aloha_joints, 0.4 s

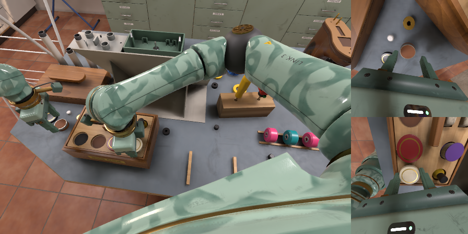R joints 80 8 -99 104 103 -100 53, 346 30 93, 0 1 -100, 97 -25 0, 50. L joints 88 36 -111 69 115 -76 -37, 551 281 48, -1 0 -100, -100 3 1, 59. Torso joints 352. Base. Head -20 59. Camera 123 -24 573, 48 -18 -86, -34 -94 0
[1.539, 0.620, -1.944, 1.204, 2.005, -1.318, -0.647, 0.54, 1.404, 0.141, -1.721, 1.814, 1.796, -1.749, 0.932, 0.46, 0.352, 0.000, 0.000, 0.000, -0.351, 1.029]

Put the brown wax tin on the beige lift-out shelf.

[1.486, 0.571, -1.927, 1.111, 1.997, -1.294, -0.692, 0.54, 1.386, 0.141, -1.730, 1.801, 1.775, -1.741, 0.925, 0.36, 0.351, 0.000, 0.000, 0.000, -0.349, 1.029]
